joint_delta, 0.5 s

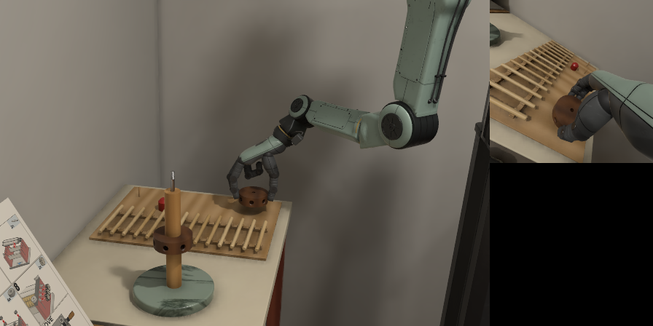R joints 46 -2 88 34 -68 -52, 451 -211 63, -1 14 -99, 100 1 -1, 70, tips 19 11 149, 31 101 150, 8 99 150, -13 51 68. Torso joints 843. Camera 246 1213 712, 15 -92 -36, -98 -17 3

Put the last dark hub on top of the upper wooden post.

R395445678435451673485t501524497i499487499m500488498r500500500
